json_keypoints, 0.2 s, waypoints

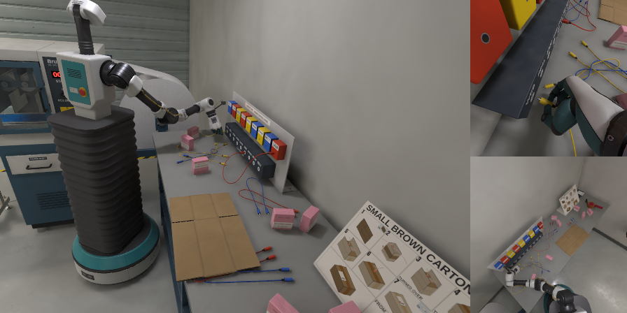R 508 -535 60, 46 -19 -87, -77 -58 -28, 0, tips 19 37 105, 19 57 107, 7 43 65, -9 41 58, -20 38 54. Base. Camera -1035 -1115 764, 85 26 -47, 34 -94 9
{"arm": {"points": [452.8, -512.7, 164.6, 515.3, -529.2, 62.9, 500.0, -540.7, 57.4], "thumb": [18.9, 36.6, 105.2], "index": [18.6, 56.9, 107.1], "middle": [6.8, 43.3, 64.7], "ring": [-9.5, 40.7, 57.8], "little": [-20.4, 38.1, 54.0]}, "base": [0.0, 0.0, 0.000]}

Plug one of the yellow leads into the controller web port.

{"arm": {"points": [457.8, -517.8, 164.6, 520.0, -533.6, 62.8, 504.8, -545.3, 57.2], "thumb": [21.2, 60.4, 87.6], "index": [24.2, 33.0, 89.0], "middle": [6.8, 43.3, 65.0], "ring": [-9.6, 40.8, 57.3], "little": [-19.7, 38.2, 54.1]}}
